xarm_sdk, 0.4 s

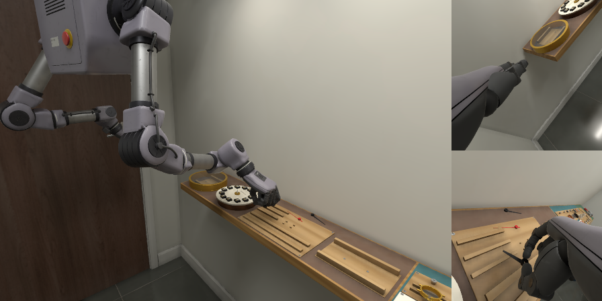R 286 -457 46, 3 -6 -100, 26 -96 6, 0, tips 15 35 108, 22 56 110, 5 44 64, -12 42 57, -28 39 52. L 241 238 108, 0 0 -100, -82 57 -1, 29, tips 56 -104 75, 30 -143 96, 5 -153 102, -20 -145 97, -44 -123 85. Base. Camera -405 -804 466, 77 58 -28, 60 -80 0
right.set_servo_cartesian([286.3, -456.8, 46.5, 176.4, -0.6, 15.4])
right.set_gripper_position(4)
right.move_thumb(14.8, 34.5, 108.1)
right.move_index(21.7, 56.3, 109.9)
right.move_middle(5.0, 43.6, 63.5)
right.move_ring(-11.6, 41.6, 56.9)
right.move_little(-27.6, 39.3, 51.6)
left.set_servo_cartesian([241.1, 237.9, 107.9, -179.7, 0.0, -124.6])
left.set_gripper_position(260)
left.move_thumb(55.6, -103.8, 74.7)
left.move_index(30.3, -142.9, 96.4)
left.move_middle(5.0, -153.4, 102.4)
left.move_ring(-20.1, -144.7, 97.2)
left.move_little(-44.4, -122.5, 85.1)
base.move(0.0, 0.0, 0.0)

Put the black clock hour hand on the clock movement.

right.set_servo_cartesian([320.9, -368.6, 63.6, 177.4, -0.6, 43.3])
right.set_gripper_position(0)
right.move_thumb(15.8, 40.0, 105.8)
right.move_index(20.7, 51.2, 107.2)
right.move_middle(5.0, 44.6, 62.5)
right.move_ring(-11.6, 42.6, 55.9)
right.move_little(-27.4, 39.5, 51.2)
left.set_servo_cartesian([241.1, 238.9, 108.0, -179.7, 0.1, -124.6])
left.set_gripper_position(255)
left.move_thumb(55.4, -103.9, 74.6)
left.move_index(30.0, -142.8, 96.6)
left.move_middle(5.0, -152.9, 102.9)
left.move_ring(-20.1, -144.6, 97.3)
left.move_little(-44.2, -122.8, 85.3)
